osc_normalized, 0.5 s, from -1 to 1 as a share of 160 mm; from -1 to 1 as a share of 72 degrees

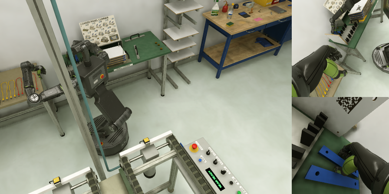R 681 -288 865, 8 -5 -100, 63 78 1, 41, tips 15 18 124, 21 74 125, 4 75 126, -13 76 122, -28 78 110. L 339 274 1169, 1 -1 -100, -43 90 -1, 50, tips 15 -14 125, 21 -79 126, 4 -79 126, -13 -80 122, -28 -82 110. Base. Camera -1262 986 2442, 38 -57 -73, -84 -55 -1

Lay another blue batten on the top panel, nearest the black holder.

[0.004, 0.000, 0.015, 0.000, 0.000, 0.000, 0.48, 0.006, 0.062, -0.006, -0.002, -0.042, -0.005, 0.000, -0.020, -0.007, 0.006, -0.044, 0.000, 0.000, -0.045, 0.000, 0.000, 0.001, 0.000, 0.000, 0.000, 0.000, -0.03, 0.000, 0.000, 0.000, 0.000, 0.000, 0.000, 0.000, 0.000, 0.000, 0.000, 0.000, 0.000, 0.000, 0.000, 0.000, 0.000, 0.000, 0.000]
